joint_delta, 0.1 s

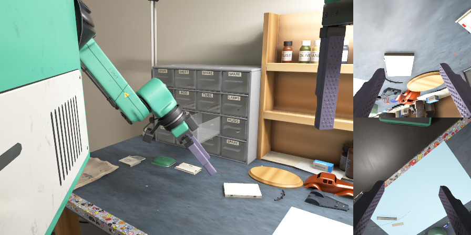R joints 107 7 -88 75 -75 98 -111, 384 73 287, 0 0 -100, 0 100 0, 80. L joints 43 118 -99 112 13 7 70, 339 500 72, 59 -3 -81, 6 100 1, 80. Torso joints 735. Camera 188 -158 367, 10 96 -25, 99 -11 -2

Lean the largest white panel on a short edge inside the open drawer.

L439469550468474548490500
